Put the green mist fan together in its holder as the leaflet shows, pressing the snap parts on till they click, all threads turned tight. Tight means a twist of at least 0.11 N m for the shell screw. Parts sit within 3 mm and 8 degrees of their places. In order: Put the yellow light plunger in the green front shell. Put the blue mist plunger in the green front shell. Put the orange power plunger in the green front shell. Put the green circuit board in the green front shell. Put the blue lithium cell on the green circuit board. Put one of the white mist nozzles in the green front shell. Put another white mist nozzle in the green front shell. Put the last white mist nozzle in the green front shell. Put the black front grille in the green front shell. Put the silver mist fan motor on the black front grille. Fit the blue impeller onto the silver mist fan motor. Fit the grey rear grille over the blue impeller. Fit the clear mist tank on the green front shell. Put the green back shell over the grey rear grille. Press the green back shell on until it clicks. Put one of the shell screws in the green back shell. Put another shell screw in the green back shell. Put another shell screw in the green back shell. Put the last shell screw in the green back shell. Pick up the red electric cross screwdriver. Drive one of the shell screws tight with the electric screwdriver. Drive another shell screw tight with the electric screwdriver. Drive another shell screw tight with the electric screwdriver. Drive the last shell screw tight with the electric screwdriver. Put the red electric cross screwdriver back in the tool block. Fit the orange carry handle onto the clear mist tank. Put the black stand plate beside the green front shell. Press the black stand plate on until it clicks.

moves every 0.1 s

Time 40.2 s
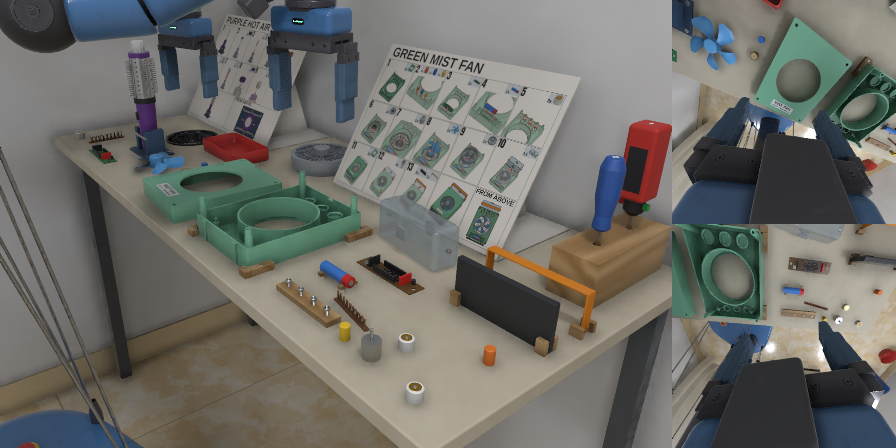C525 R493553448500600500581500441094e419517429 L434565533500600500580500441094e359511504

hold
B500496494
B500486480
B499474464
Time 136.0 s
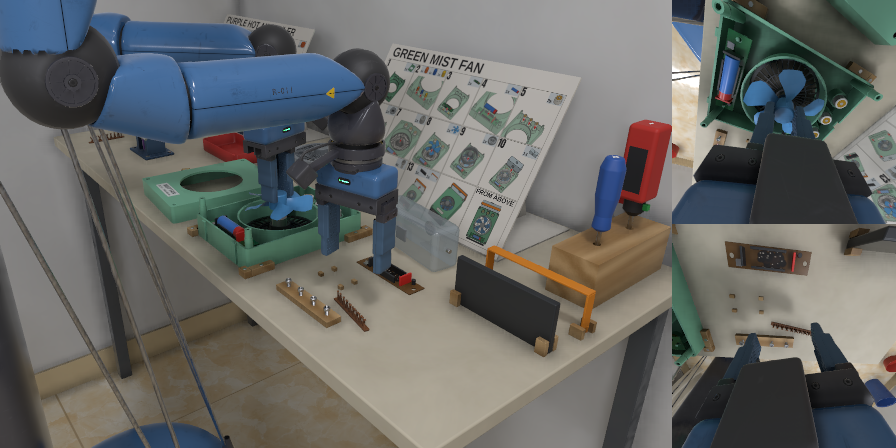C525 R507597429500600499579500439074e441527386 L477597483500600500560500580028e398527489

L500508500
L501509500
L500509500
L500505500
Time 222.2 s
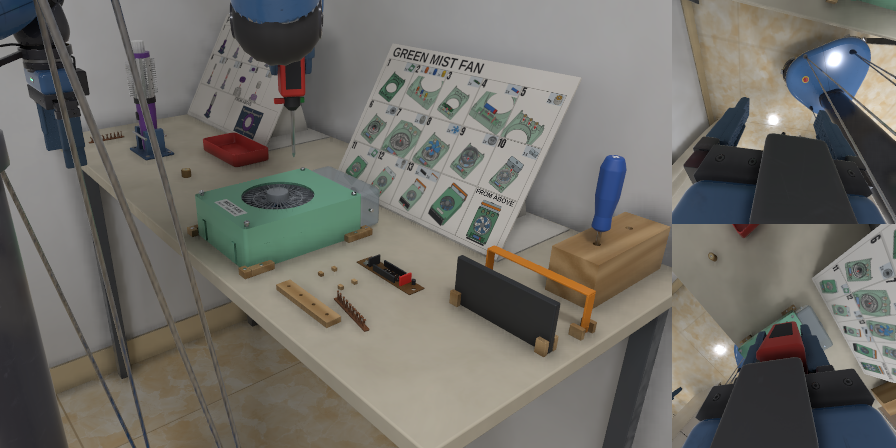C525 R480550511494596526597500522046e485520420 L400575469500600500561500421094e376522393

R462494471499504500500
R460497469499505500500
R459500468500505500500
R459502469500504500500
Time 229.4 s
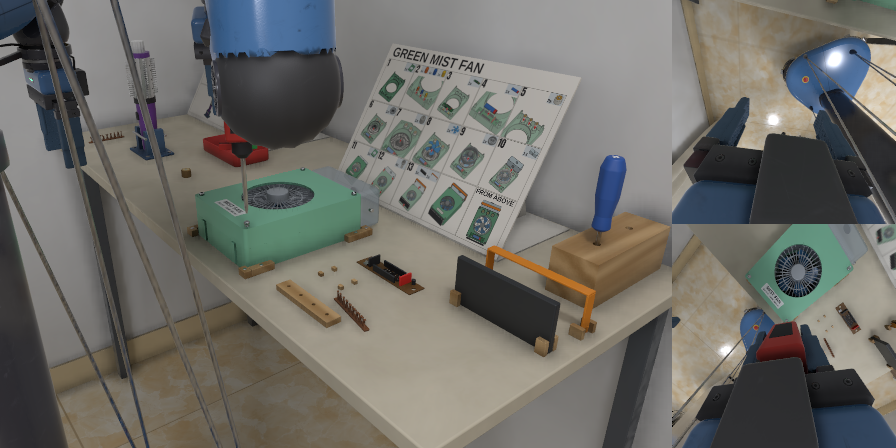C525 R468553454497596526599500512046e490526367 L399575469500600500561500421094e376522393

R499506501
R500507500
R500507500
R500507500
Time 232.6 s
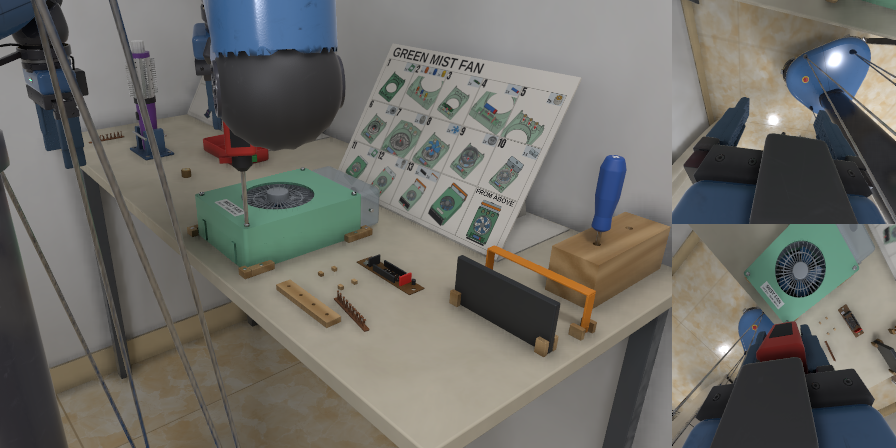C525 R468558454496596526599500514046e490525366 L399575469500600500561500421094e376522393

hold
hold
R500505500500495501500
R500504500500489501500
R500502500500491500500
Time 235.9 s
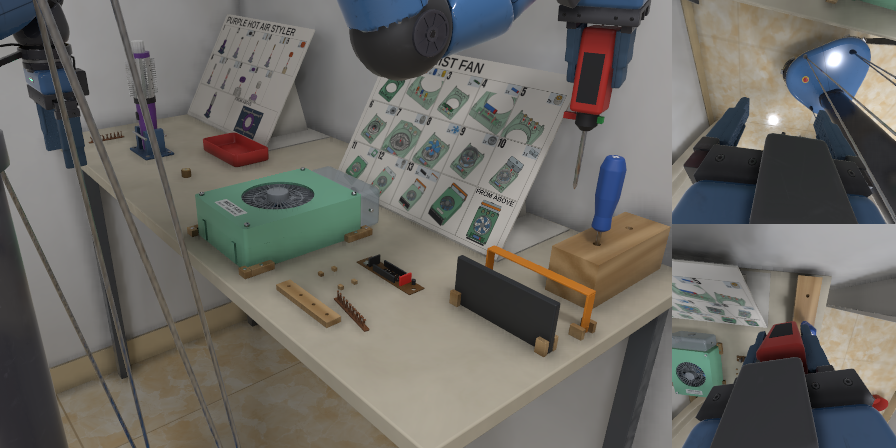C525 R590543453515597520578500438046e517520403 L399575469500600500561500421094e376522393

R550504498500514499500
R543510498500512499500
R534516499500511499500
R521521500500509499500
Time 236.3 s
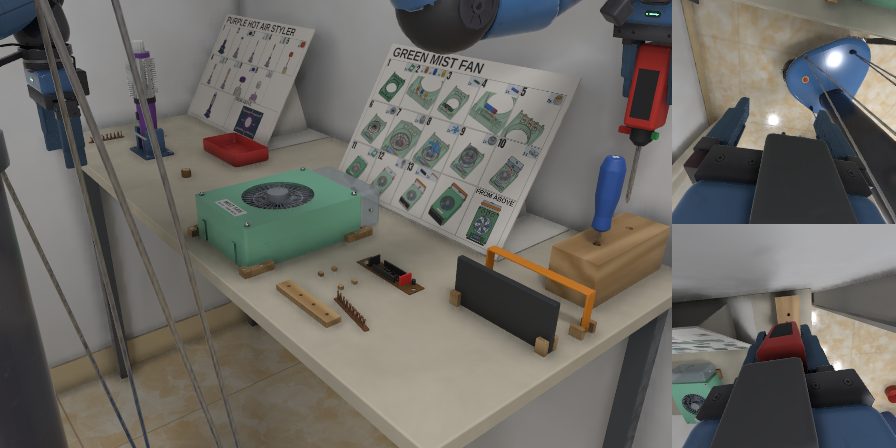C525 R607549452519597517566500425046e527514406 L400575469500600500561500421094e376522393

R511521500500507499500
R504512500500505500500
R500503500500502500500
hold
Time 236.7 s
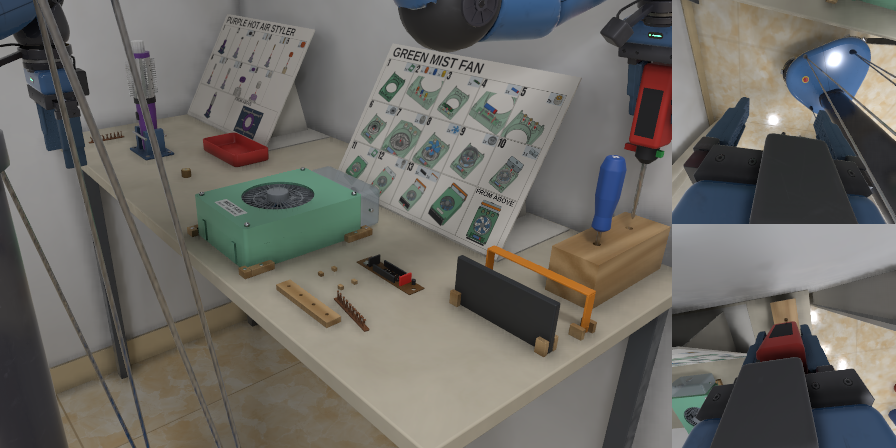C525 R609554452520597516562500421046e528513406 L400575469500600500561500421094e376522393

hold
hold
hold
R499498501
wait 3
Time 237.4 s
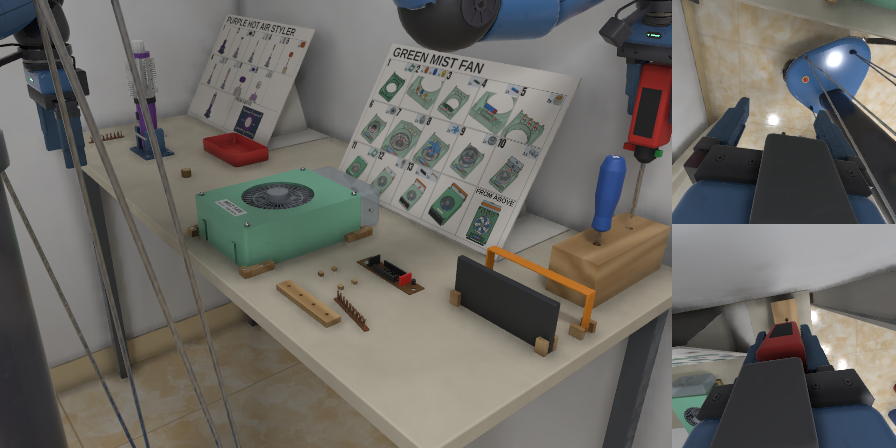C525 R609554453520597516562500422046e528513406 L400575469500600500561500421094e376522393

R500502501
R501505502501500500500
R501506501
R500507500
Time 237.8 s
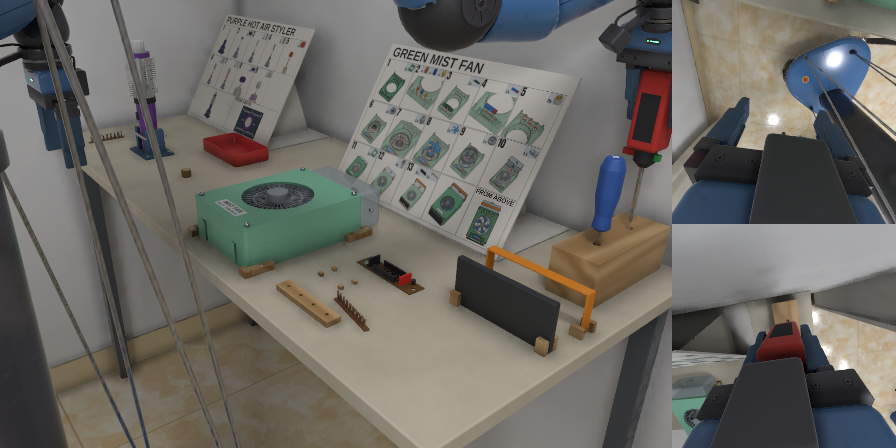C525 R610556453520597517562501422046e528513406 L400575469500600500561500421094e376522393

R499511500
R499514500
R499516500500500499500
R499519500
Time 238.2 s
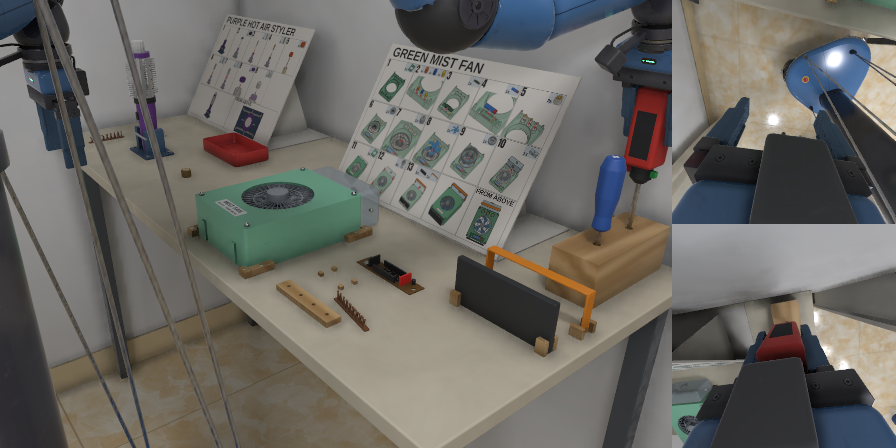C525 R609563453521596516562500422046e527514406 L399575469500600500561500421094e376522393

R500521499
R500520500
R500516500
R500511500
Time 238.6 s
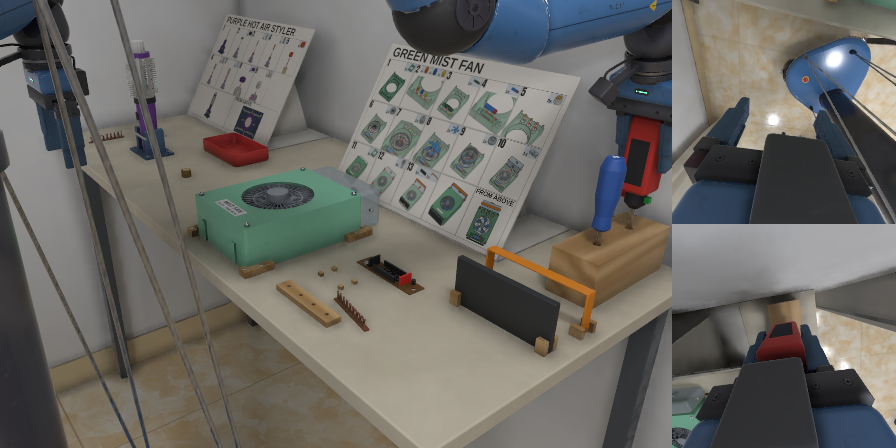C525 R609572453521596516562500422046e527514406 L399575469500600500561500421094e376522393

R500505500
hold
hold
R499499500500500500516
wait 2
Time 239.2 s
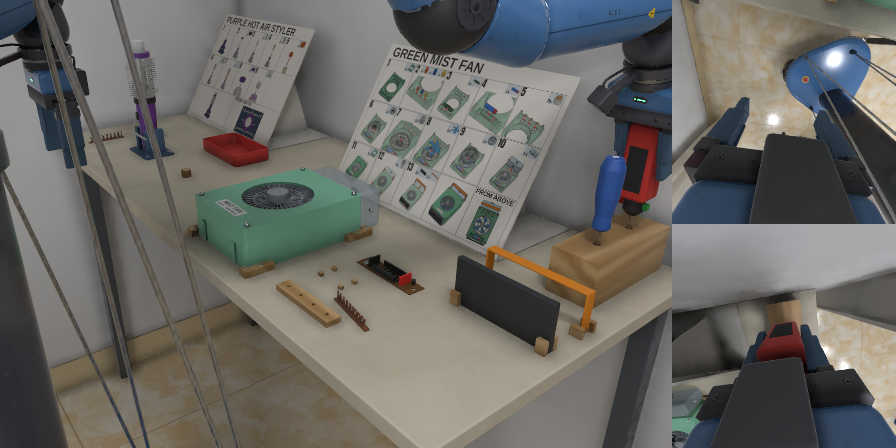C525 R609574453520597516562500422046e527514406 L400575469500600500561500421094e376522393

hold
hold
hold
R499499499
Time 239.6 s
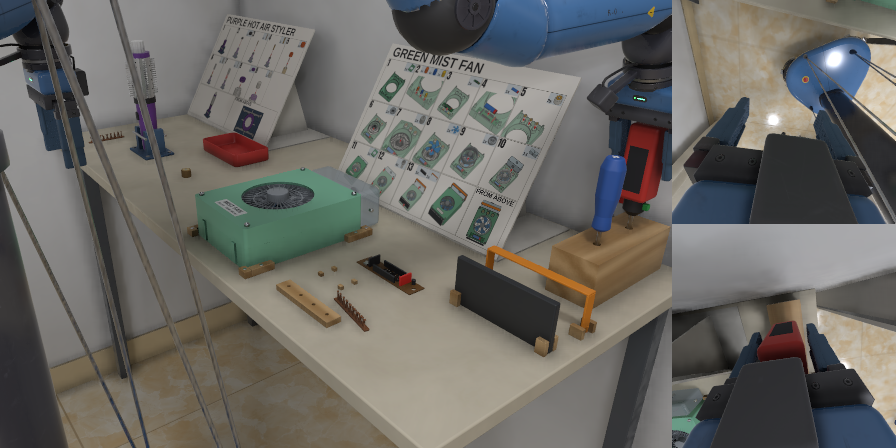C525 R609574453521596516562500422062e527514406 L399575469500600500561500421094e376522393

R498489497
R496477496
R494470495
R493469494
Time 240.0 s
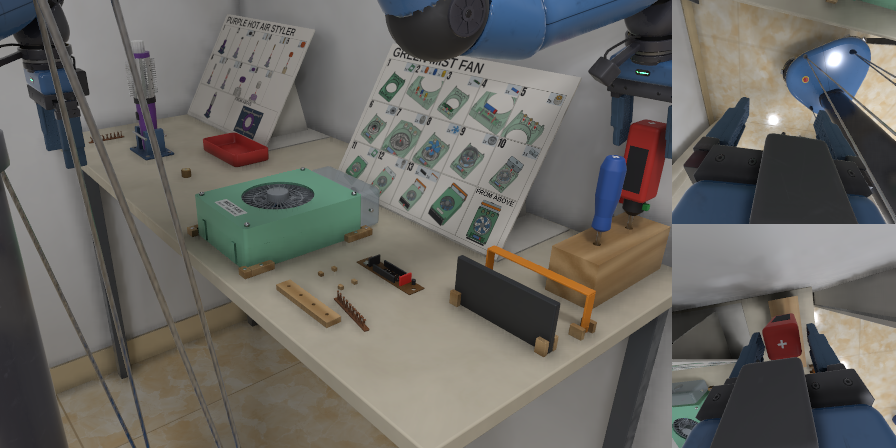C525 R607563451521596516562500422062e525515405 L399575469500600500561500421094e376522393

R493469494
R493471495
R493478496500496501500
R493486496499493501500
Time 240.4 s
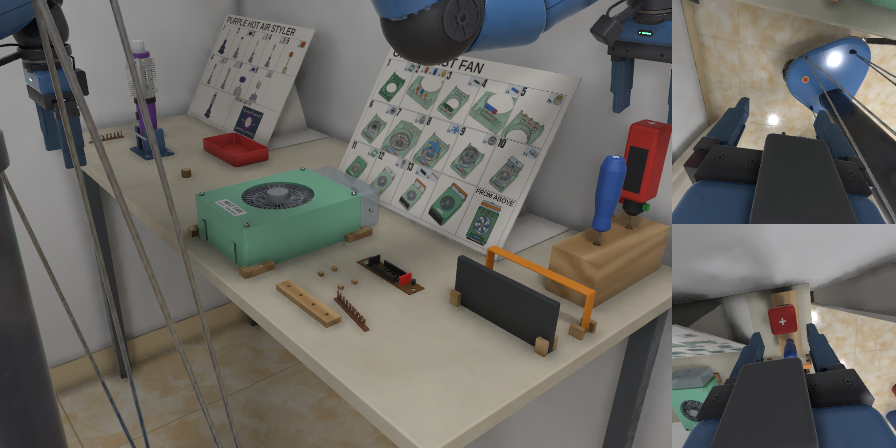C525 R604552449520597517565500424062e524516404 L399575469500600500561500421094e376522393

R491490495499491501500
R488493493499490502500
R483495490498489502500
R479498488498486502474
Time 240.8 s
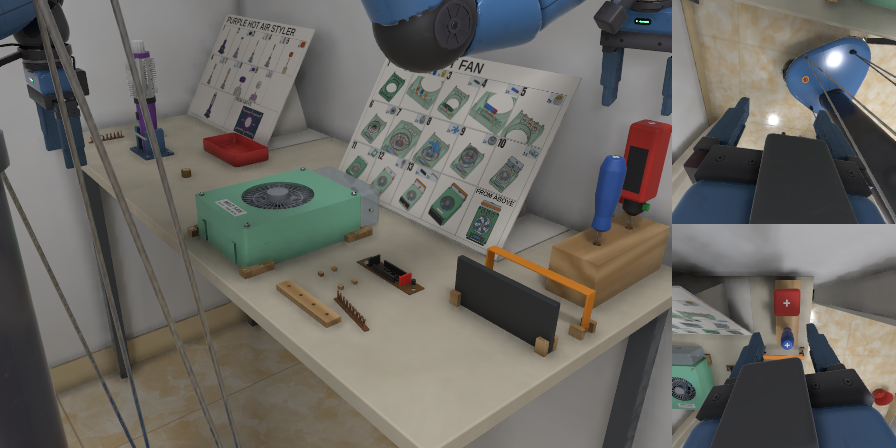C525 R598550445515597518577500436062e522518402 L399575469500600500561500421094e376522393

R476501486498484502500
R474502484498483502500
R474504484497483501500
R474507485497483501500
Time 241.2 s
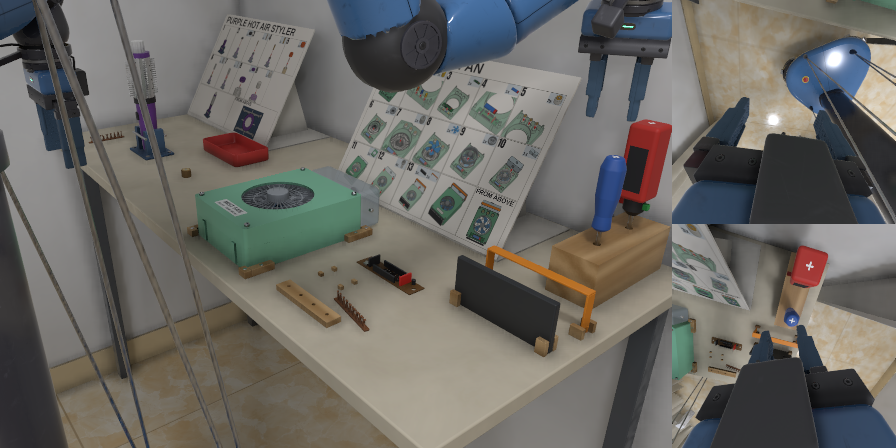C525 R586551439508598517591500458036e515521398 L399575469500600500561500421094e376522393

R475510485497483502500
R476512486497483502500
R478515487497482501500
R480519487497482501500
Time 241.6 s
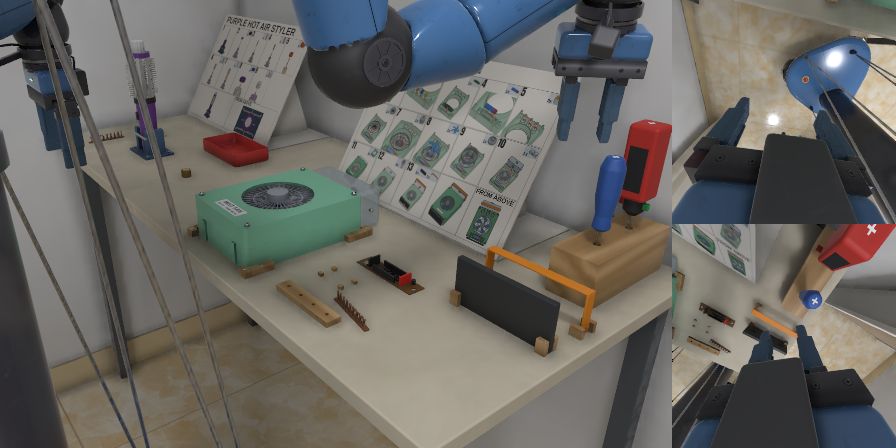C525 R576557432502599514599500484036e507524393 L399575469500600500561500421094e376522393

R483522488497483500500
R486524490497483500500
R488525492497483500500
R490527493497483500500
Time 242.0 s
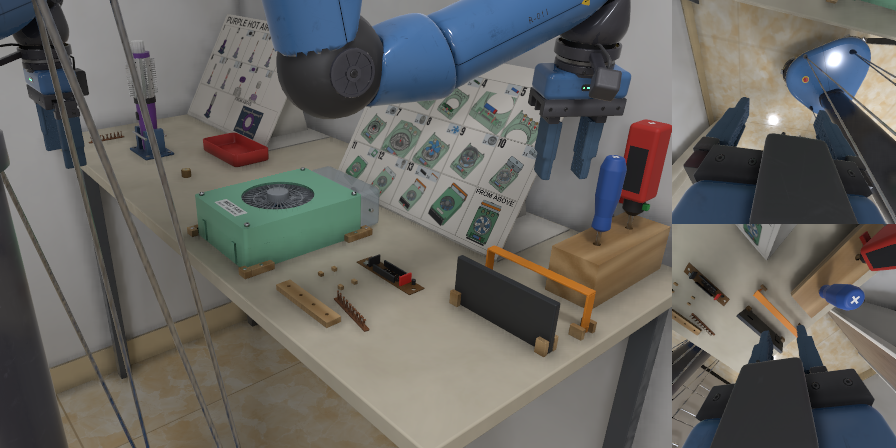C525 R570568428499600510599500511036e500526390 L399575469500600500561500421094e376522393

R492528495496483500500
R494528496497483499500
R496529496497483499500
R497529497497482499500
